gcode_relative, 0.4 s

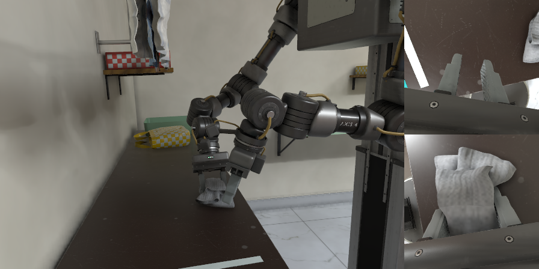R 457 -19 818, -1 51 -86, 100 -3 -3, 50. L 459 167 896, 30 -16 -94, -45 -89 0, 28. Base. Camera 605 752 1162, -15 -97 -20, -99 16 -4

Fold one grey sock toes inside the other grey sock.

T1 G91 G1 X-0.6 Y0.2 Z0.2 A-0.1 B-0.3 C0.0 S44.4
